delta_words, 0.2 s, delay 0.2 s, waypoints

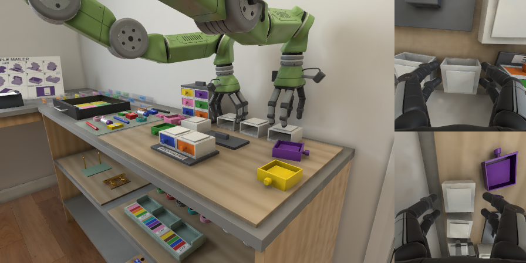R 260 193 692, 0 100 0, -69 0 -72, 86, tips 18 -51 147, 18 51 147, -18 51 147, -18 -51 147. L 107 224 829, 11 99 1, -72 7 69, 77, tips 18 46 147, 18 -47 147, -18 -47 147, -18 47 147. Base. Camera 275, -1 32 95, 100 2 0

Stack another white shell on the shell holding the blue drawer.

R left 1 up 1 tipaway 0 open 1t500500500i500500500m500500500r500500500 L down 5 tipaway 0 close 19t500493499i500512499m500512499r500488499 B500500500
